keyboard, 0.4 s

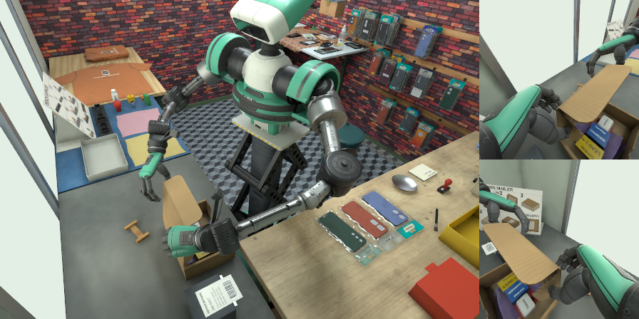R -242 674 642, 38 86 -33, -59 -5 -80, 42, tips 15 18 124, 21 75 125, 4 75 126, -13 77 122, -28 78 109. L -144 670 469, -9 86 50, 100 7 6, 43, tips 16 -18 124, 21 -75 125, 5 -76 125, -13 -76 122, -27 -78 110. Base. Camera 869, 1 63 77, 100 -2 0

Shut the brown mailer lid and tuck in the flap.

R> d36 f25 w21 k6 j11 thumb 1 -1 1 index 0 1 0 middle 0 1 0 ring 0 1 0 little 0 1 0 L> d37 f26 w19 k7 j11 x1 thumb 0 1 0 index 0 -1 0 middle -1 -1 0 ring 0 -1 0 little 0 -1 -1
